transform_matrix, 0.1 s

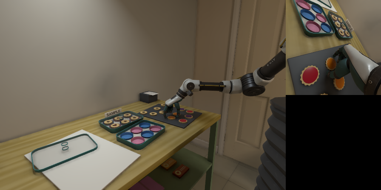R 457 -486 25, 0 0 -100, 99 13 0, 39, tips 15 10 125, 15 84 126, 6 43 74, -10 40 66, -22 39 59. Base. Camera 480 440 411, 16 -95 -26, -99 -16 -3
matrix: -0.133 0.991 -0.001 0.457 0.991 0.133 0.003 -0.486 0.003 0.000 -1.000 0.025; gripper: 0.039; thumb: 0.015 0.010 0.125; index: 0.015 0.084 0.126; middle: 0.006 0.043 0.074; ring: -0.010 0.040 0.066; little: -0.022 0.039 0.059
base: 0.000 0.000 0.000

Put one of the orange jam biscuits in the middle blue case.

matrix: -0.133 0.991 -0.001 0.457 0.991 0.133 0.002 -0.485 0.002 -0.001 -1.000 0.020; ring: -0.010 0.041 0.066; little: -0.021 0.039 0.059
